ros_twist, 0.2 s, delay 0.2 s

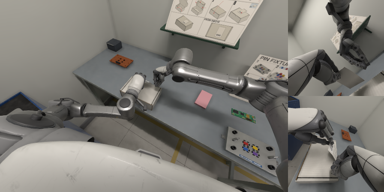R 562 59 949, -17 -2 -99, 58 80 -12, 0, tips 18 45 134, 25 56 135, 7 54 135, -11 56 132. L 546 151 987, 80 8 -60, -60 13 -79, 0, tips 17 -44 134, 19 -54 135, 7 -49 67, -11 -46 60. Base. Head 16 55. Camera 125 21 1439, 55 16 -82, 28 -96 0

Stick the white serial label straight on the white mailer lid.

right_twist: {linear: {x: 0.000, y: 0.000, z: 0.000}, angular: {x: 0.00, y: 0.00, z: 0.00}}
right_gripper: {position: 0.000}
right_thumb: {thumb_x: 0.000, thumb_y: 0.000, thumb_z: 0.000}
right_index: {index_x: 0.000, index_y: 0.000, index_z: 0.000}
right_middle: {middle_x: 0.000, middle_y: 0.000, middle_z: 0.000}
right_ring: {ring_x: 0.000, ring_y: 0.000, ring_z: 0.000}
left_twist: {linear: {x: -0.051, y: 0.014, z: -0.076}, angular: {x: 0.00, y: 0.00, z: 0.00}}
left_gripper: {position: 0.000}
left_thumb: {thumb_x: 0.000, thumb_y: 0.000, thumb_z: 0.000}
left_index: {index_x: 0.000, index_y: 0.000, index_z: 0.000}
left_middle: {middle_x: 0.000, middle_y: 0.000, middle_z: 0.000}
left_ring: {ring_x: 0.000, ring_y: 0.000, ring_z: 0.000}
cmd_vel: {linear: {x: 0.000, y: 0.000}, angular: {z: 0.00}}
head: {pan: 0.00, tilt: 0.00}
